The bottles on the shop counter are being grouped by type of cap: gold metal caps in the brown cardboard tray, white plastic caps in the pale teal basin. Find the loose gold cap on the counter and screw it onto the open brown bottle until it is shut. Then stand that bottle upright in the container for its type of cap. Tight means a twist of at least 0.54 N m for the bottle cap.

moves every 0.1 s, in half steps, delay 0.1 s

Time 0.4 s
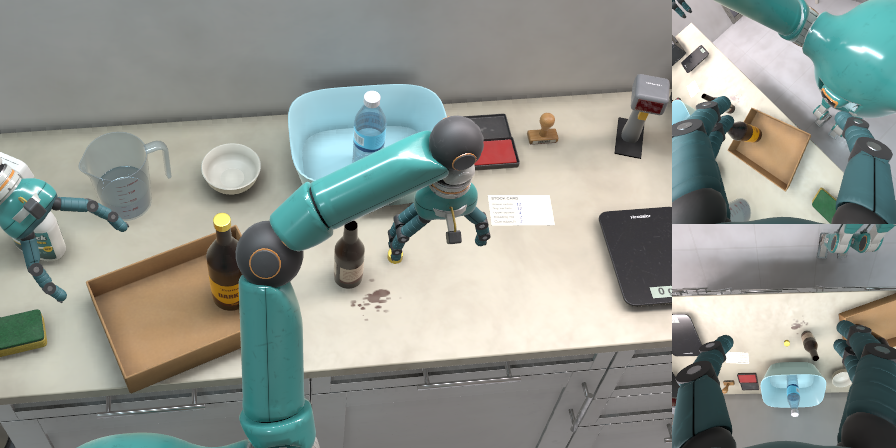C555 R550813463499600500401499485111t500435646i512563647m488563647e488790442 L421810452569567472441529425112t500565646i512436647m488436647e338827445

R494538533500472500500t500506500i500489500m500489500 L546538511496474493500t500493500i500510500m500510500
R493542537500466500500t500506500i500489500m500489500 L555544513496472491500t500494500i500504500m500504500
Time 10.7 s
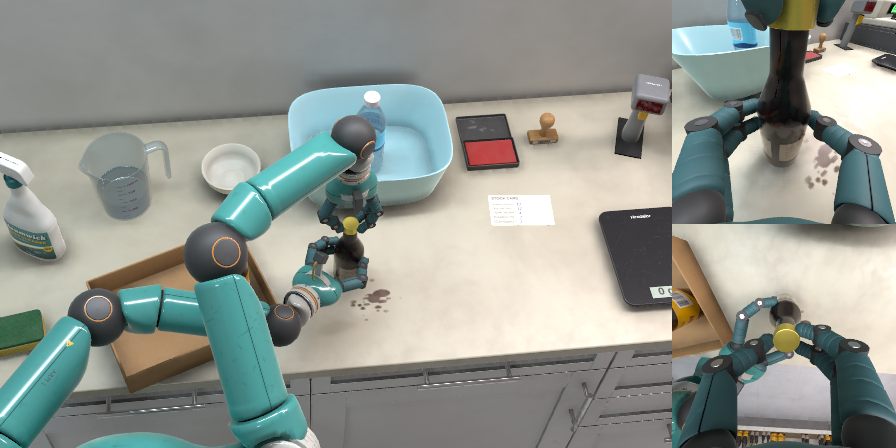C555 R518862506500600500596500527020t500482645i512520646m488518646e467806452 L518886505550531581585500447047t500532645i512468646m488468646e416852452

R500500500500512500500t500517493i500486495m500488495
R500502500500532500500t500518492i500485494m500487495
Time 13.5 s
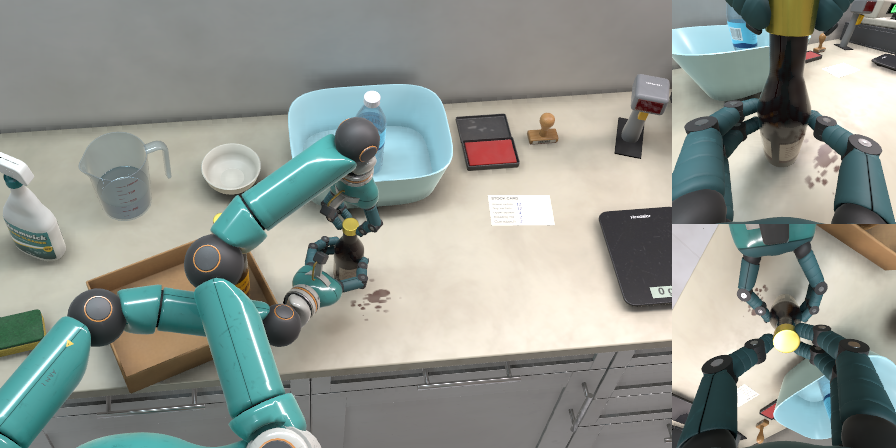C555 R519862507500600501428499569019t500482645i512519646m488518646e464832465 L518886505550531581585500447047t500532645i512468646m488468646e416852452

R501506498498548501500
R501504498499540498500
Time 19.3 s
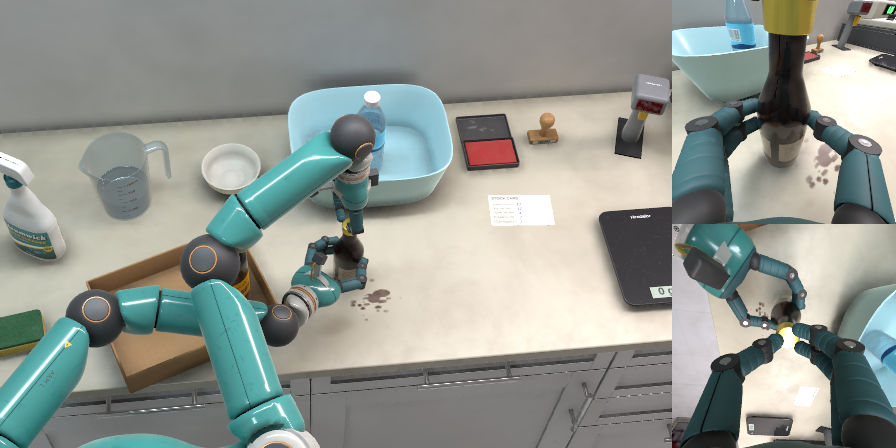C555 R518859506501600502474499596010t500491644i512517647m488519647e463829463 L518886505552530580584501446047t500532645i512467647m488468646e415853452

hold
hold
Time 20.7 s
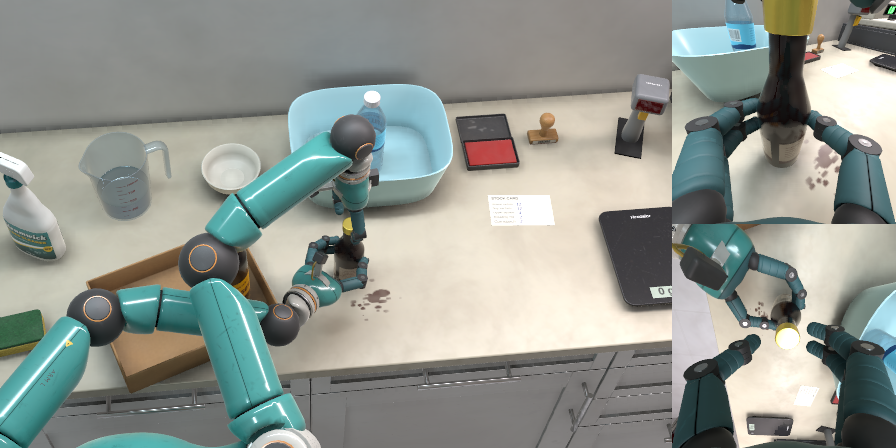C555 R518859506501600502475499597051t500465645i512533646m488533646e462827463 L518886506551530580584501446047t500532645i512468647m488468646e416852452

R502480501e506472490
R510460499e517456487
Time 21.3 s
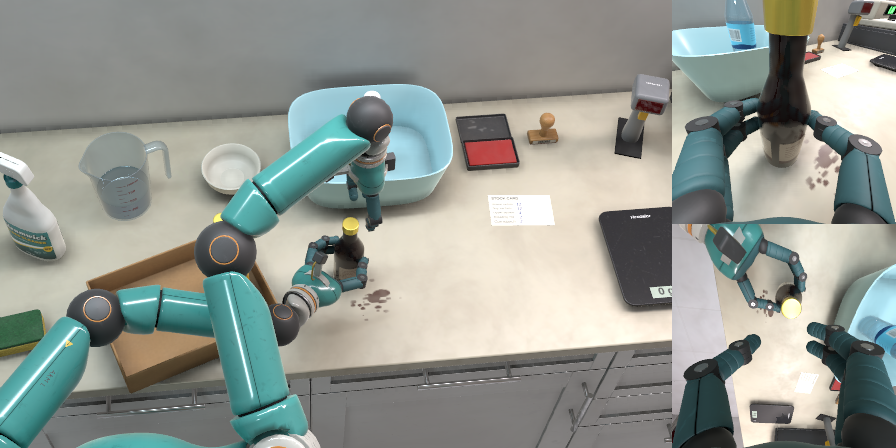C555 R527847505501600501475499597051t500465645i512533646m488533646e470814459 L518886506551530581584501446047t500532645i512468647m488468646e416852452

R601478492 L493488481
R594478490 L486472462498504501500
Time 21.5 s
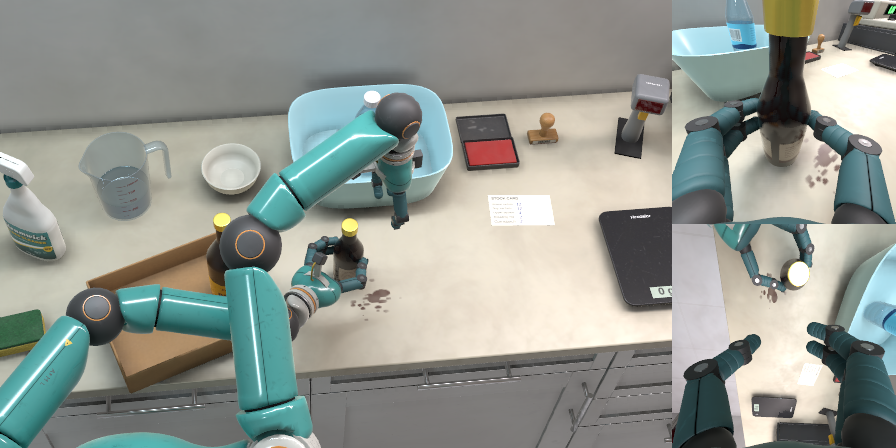C555 R538845504501600501475499597051t500465645i512533646m488533646e479812460 L518886504551530580584501446047t500532645i512468647m488468646e415852452

R586480490 L478452446500508500500
R572482492 L470442431502512499500
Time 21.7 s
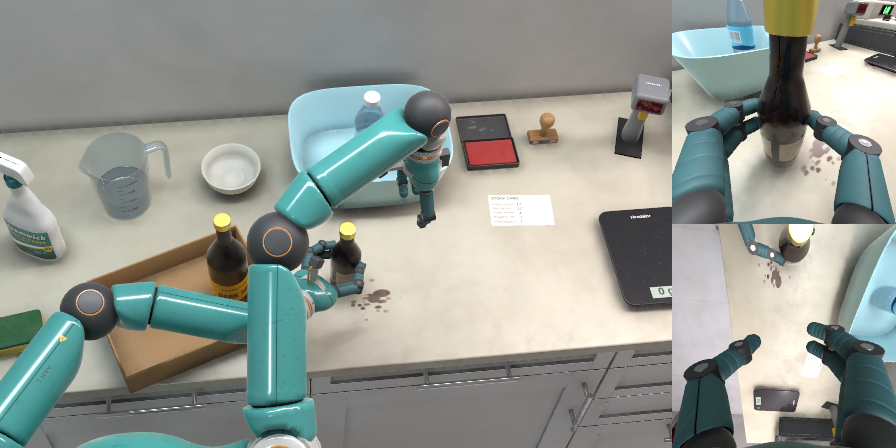C555 R548842503501600501475499597051t500465645i512533646m488533646e489811461 L516883500553531579583500444047t500532645i512468647m488468646e413850453

R558488493 L464438425500516500500
R540492496 L451444424500518500500
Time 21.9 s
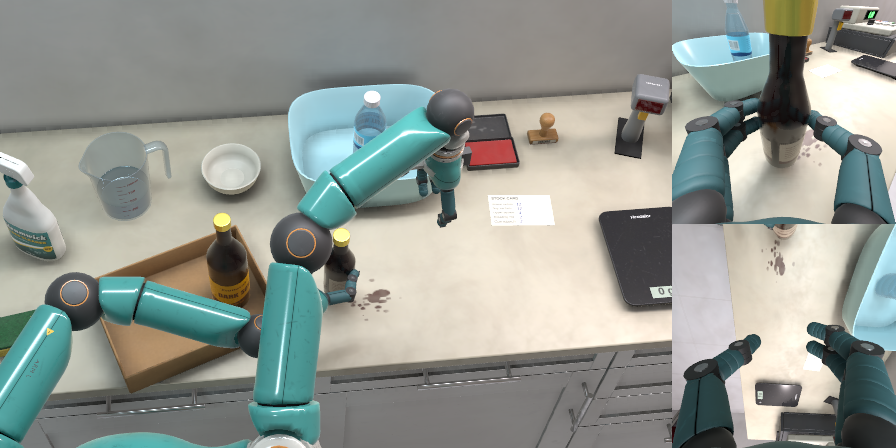C555 R557840502501600501475499597051t500465645i512533646m488533646e501810460 L511875489558531575579501439047t500532645i512468647m488468646e405842456

R524494498 L440450427499518498500
R510496499 L425464435499516498500e417466513
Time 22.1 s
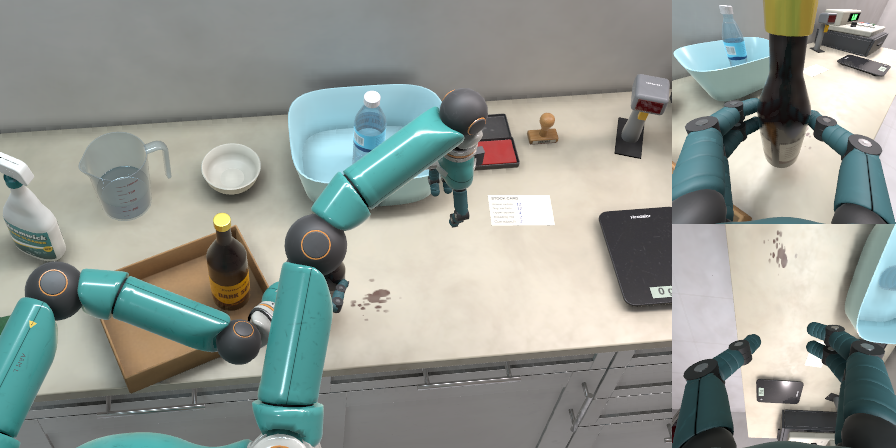C555 R560840502501600501475499597051t500465645i512533646m488533646e505810459 L505870481563531571575500434047t500532645i512468647m488468646e397838457

Re503496497 L415476444500516500500e407472510
R500500500 L407486452500518500500e396482506
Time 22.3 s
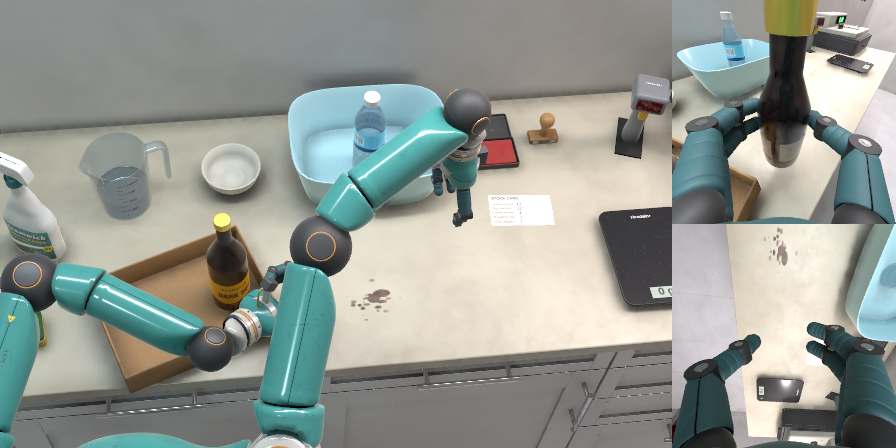C555 R561840502501600501475499597051t500465645i512533646m488533646e505810459 L498868476566531568572500430047t500532645i512468647m488468646e392836458

L403488461502518499500e386486501
L397500471500516500500e375498495
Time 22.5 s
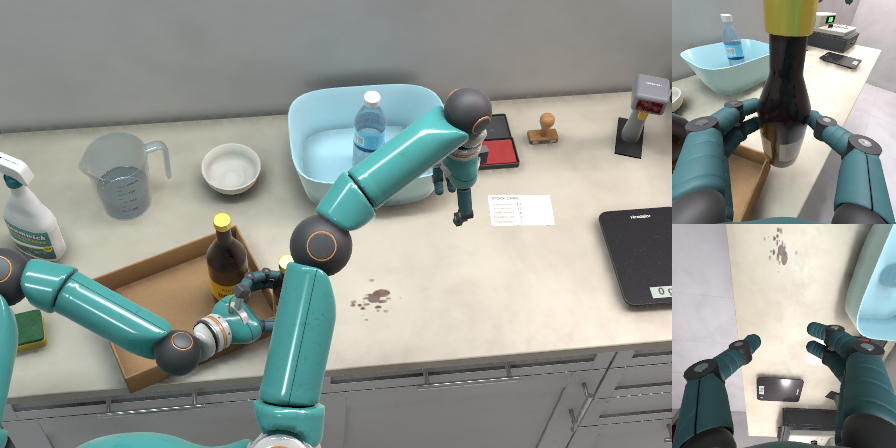C555 R561839502501600501475499597051t500465645i512533646m488533646e505809459 L486867470572531563566500425047t500532645i512468647m488468646e375834459

L394496482500516500500e365504483
L392496499500518500500e357506465
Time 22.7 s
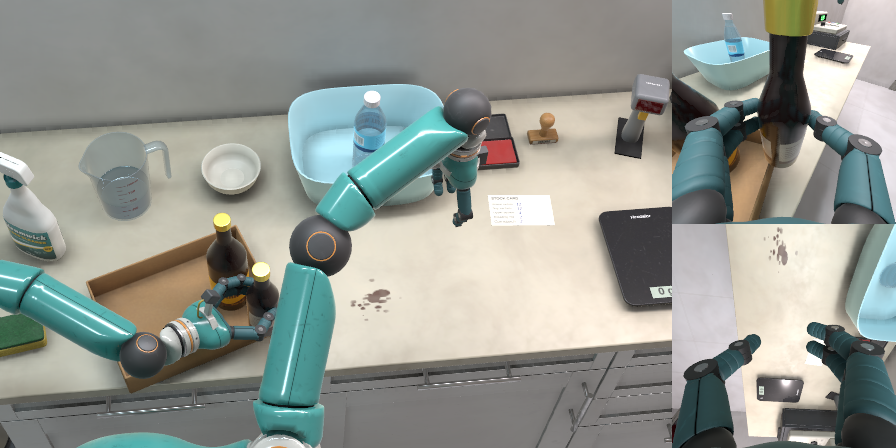C555 R561840502501600501475499597051t500465645i512533646m488533646e505809459 L477867468575531559562500422047t500532645i512468647m488468646e368834458

L394498513502518499500e349522452
L397508527502518499500e355548443
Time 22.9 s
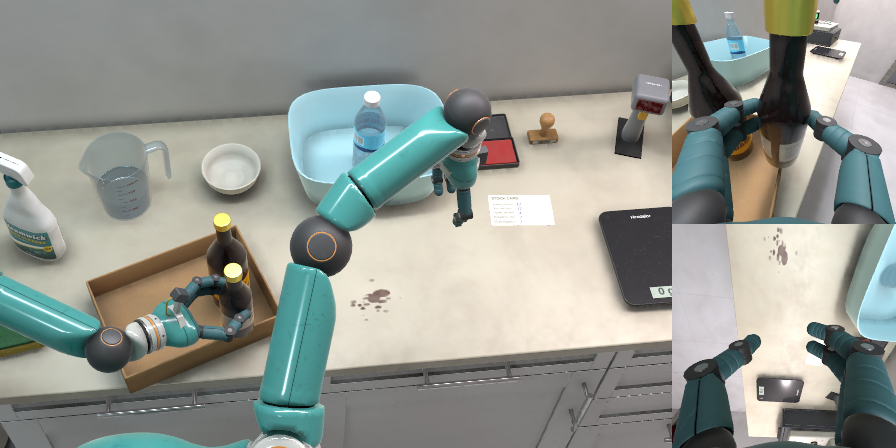C555 R561839502501600501475499597051t500465645i512533646m488533646e505810459 L466866468578530554557500418047t500532645i512468647m488468646e352835455

L406526535500516500500e375568440
L431544530500514500500e413574452
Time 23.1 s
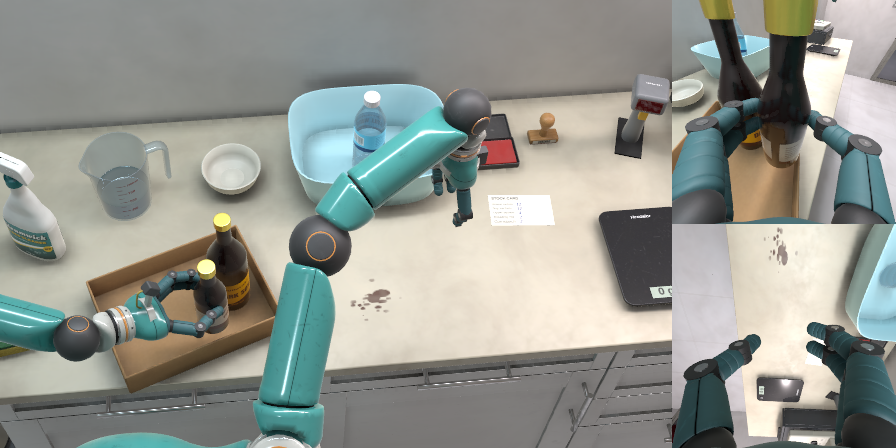C555 R561840502501600501475499597051t500465645i512533646m488533646e505809459 L455868471582530549551500414047t500532645i512468647m488468646e336840449

L459560519500510500500e451578471
L481562507e474578486
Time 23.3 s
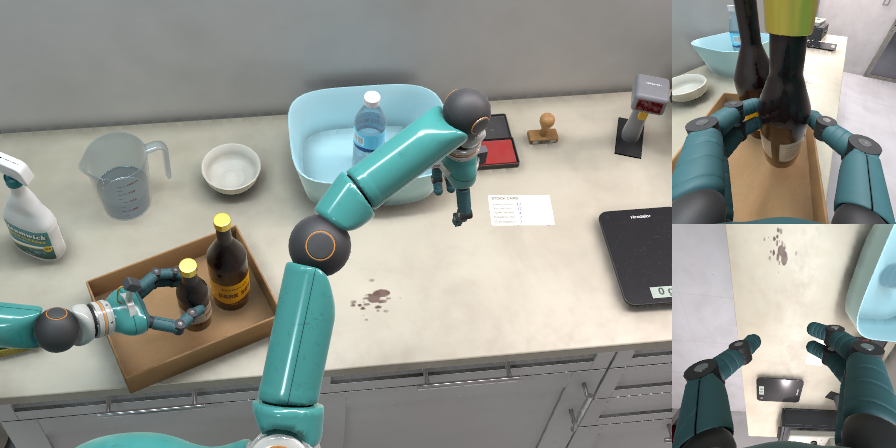C555 R560840502501600501475499597051t500465645i512533646m488533646e505809459 L448874474584530545547500412047t500532645i512468647m488468646e326847443

R502500499 L492550502e492570494
L498538501e497554497
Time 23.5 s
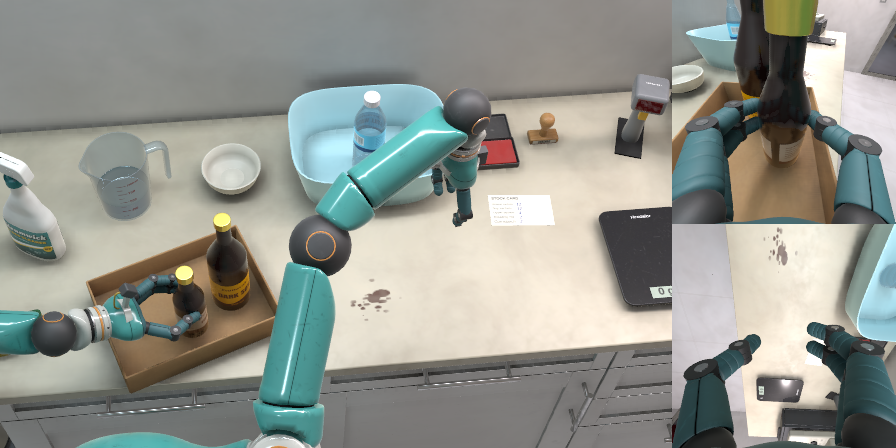C555 R561840502501600501475499597051t500465645i512533646m488533646e505809459 L447880474585530544546500411047t500532645i512468647m488468646e323856441

L500526500e499538498
L500514500e501524498
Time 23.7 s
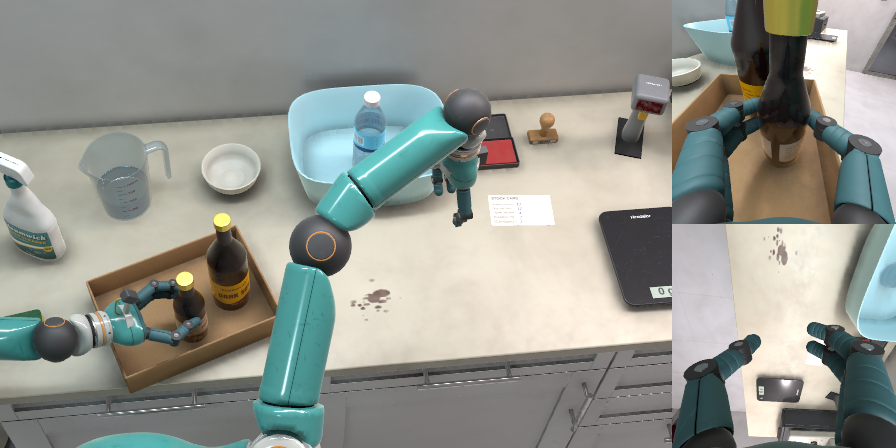C555 R561840502501600501475499597051t500465645i512533646m488533646e505809459 L447884474585530544546500411047t500532645i512468647m488468646e323863441

L499510498e499522496
hold
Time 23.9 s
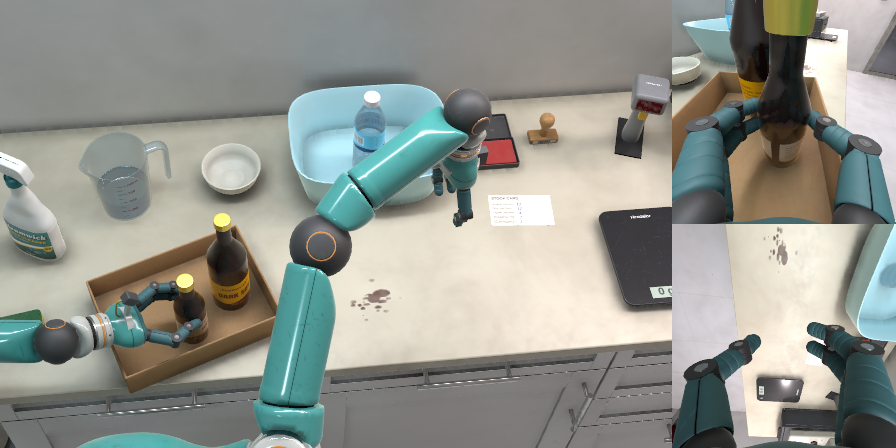C555 R561839502501600501475499597051t500465645i512533646m488533646e505809459 L447885474585530544546500411047t500532645i512468647m488468646e323865441

hold
hold
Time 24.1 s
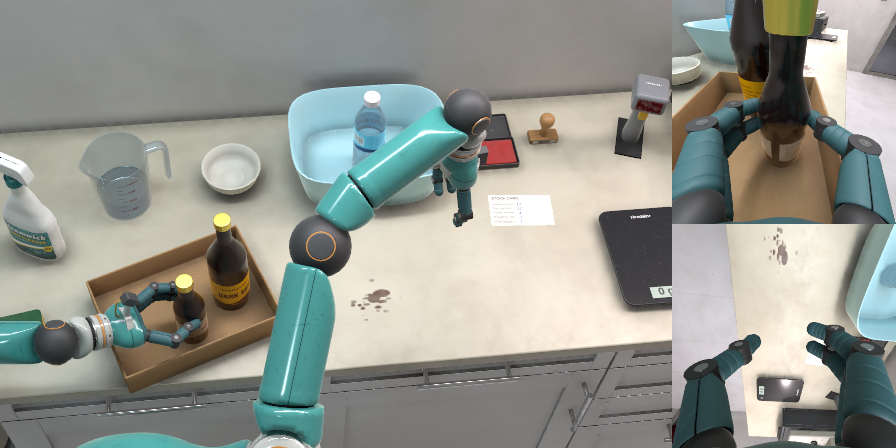C555 R561840502501600501475499597051t500465645i512533646m488533646e505809459 L446885474585530544546500411047t500532645i512468647m488468646e323867440

L502504499
hold
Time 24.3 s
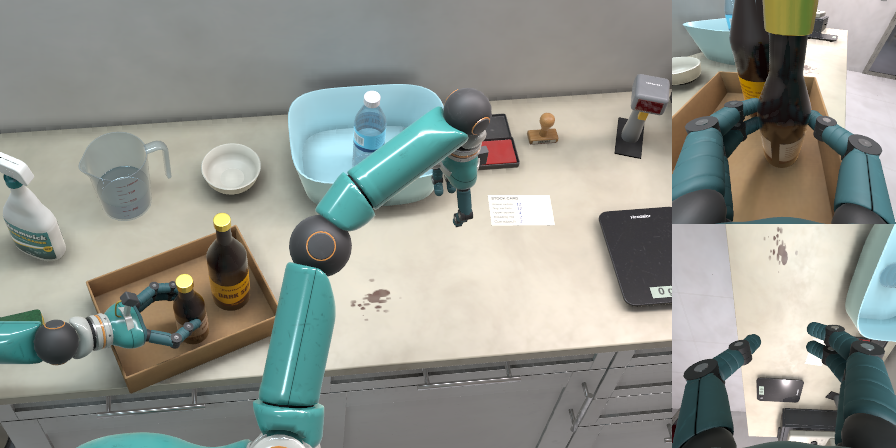C555 R561840502501600501475499597051t500465645i512533646m488533646e505809459 L446885474585530544546500411047t500532645i512468647m488468646e323867440

hold
R500500500 L500500500500500500500
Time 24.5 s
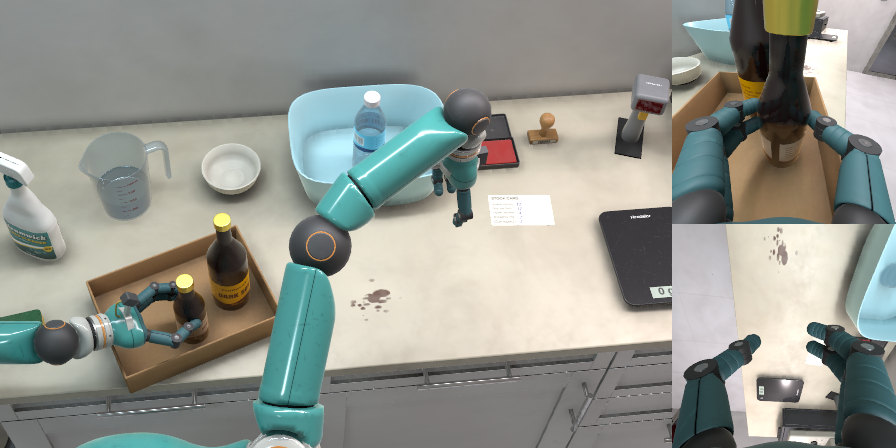C555 R561840502501600501475499597051t500465645i512533646m488533646e505809459 L447885474585530544546500411047t500532645i512468647m488468646e323867440

hold
hold
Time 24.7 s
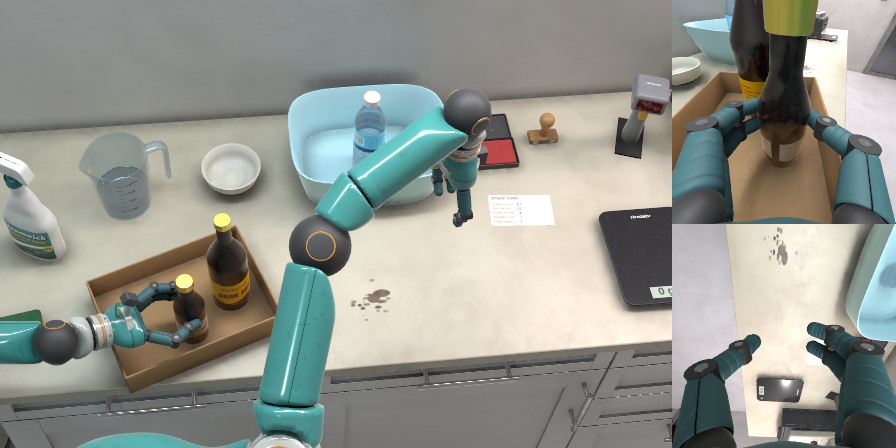C555 R561840502501600501475499597051t500465645i512533646m488533646e505809459 L446885474585530544546500411047t500532645i512468647m488468646e323867440

hold
L500498500
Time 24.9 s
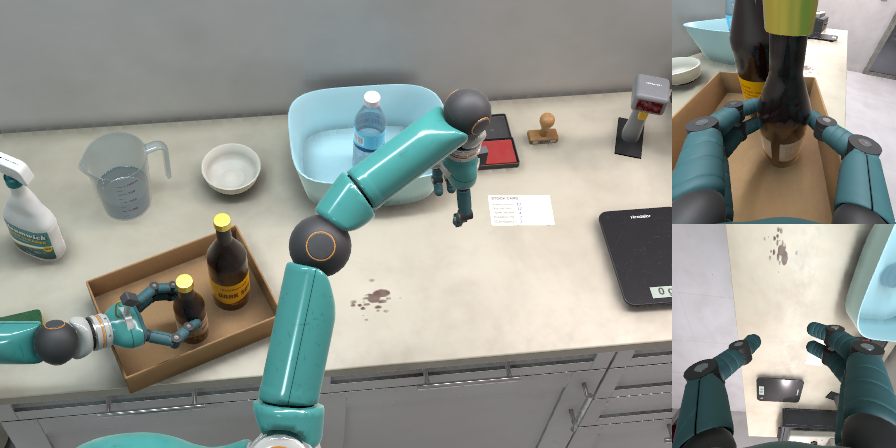C555 R561840502501600501475499597051t500465645i512533646m488533646e505809459 L447885474585530544546500411047t500532645i512468647m488468646e323867440

hold
hold
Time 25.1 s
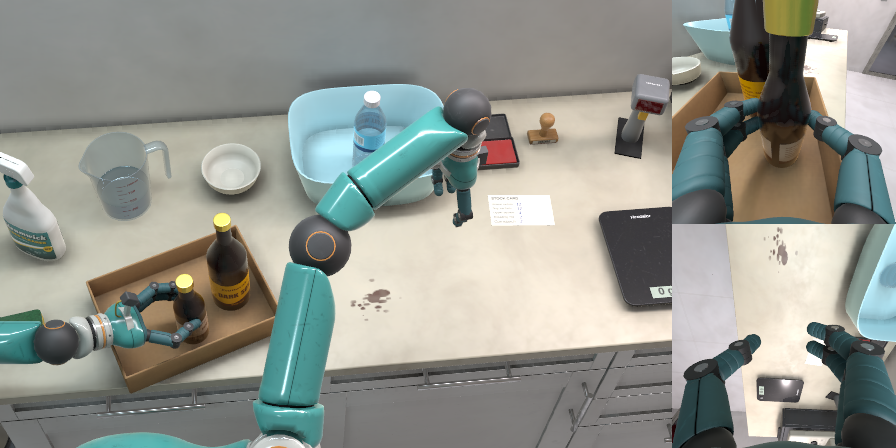C555 R561840502501600501475499597051t500465645i512533646m488533646e505809459 L447885474585530544546500411047t500532645i512468647m488468646e323867440

hold
hold
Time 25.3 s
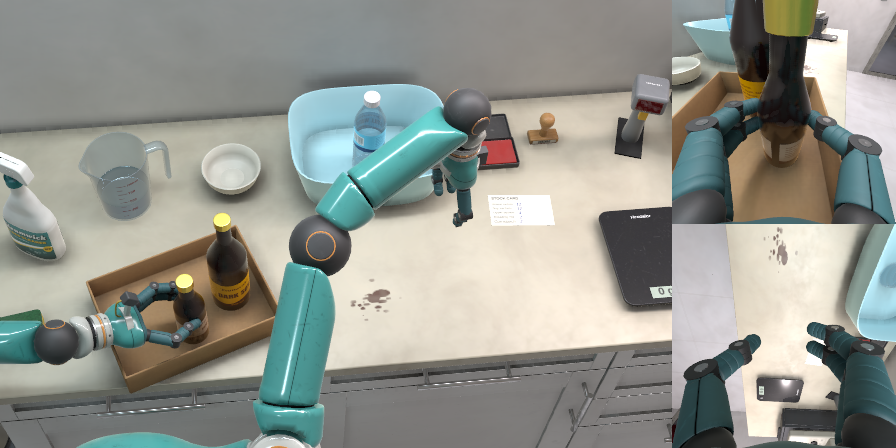C555 R561840502501600501475499597051t500465645i512533646m488533646e505809459 L447885474585530544546500411047t500532645i512468647m488468646e323867440

L500502500t500484496i500513497m500514497
L500504500t500498500i500501500m500501500
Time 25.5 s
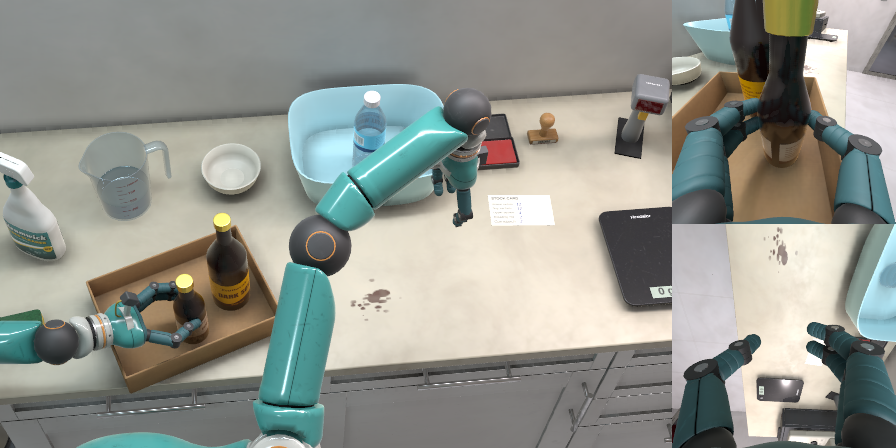C555 R561840502501600501475499597051t500465645i512533646m488533646e505809459 L447885474585530544546500411047t500532645i512468647m488468646e323867440

L500504500t500501500i500499500m500499500e502510499
Lt500502500i500498500m500498500e502508499
